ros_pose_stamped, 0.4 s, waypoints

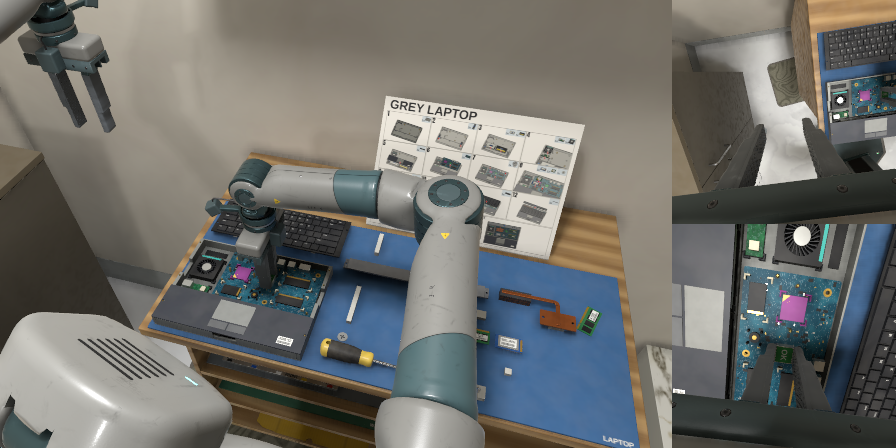R 593 22 854, 0 0 -100, 98 -18 0, 23. L 698 340 1154, 0 -1 -100, -19 -98 1, 52. Base. Camera -56 -180 1696, 69 6 -72, 8 -100 0
right_pose: {position: {x: 0.5929, y: 0.0215, z: 0.8540}, orientation: {x: -0.769, y: -0.639, z: 0.000, w: 0.001}}
right_gripper: {position: 0.0234}
left_pose: {position: {x: 0.6983, y: 0.3400, z: 1.1538}, orientation: {x: 0.996, y: -0.095, z: -0.002, w: 0.004}}
left_gripper: {position: 0.0516}
base: {forward: 0.0000, left: 0.0000, turn_left: 0.000}

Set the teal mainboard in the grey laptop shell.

right_pose: {position: {x: 0.5931, y: 0.0212, z: 0.8538}, orientation: {x: -0.769, y: -0.639, z: 0.000, w: 0.001}}
right_gripper: {position: 0.0384}
left_pose: {position: {x: 0.6982, y: 0.3398, z: 1.1540}, orientation: {x: 0.996, y: -0.095, z: -0.001, w: 0.003}}
base: {forward: 0.0000, left: 0.0001, turn_left: 0.000}
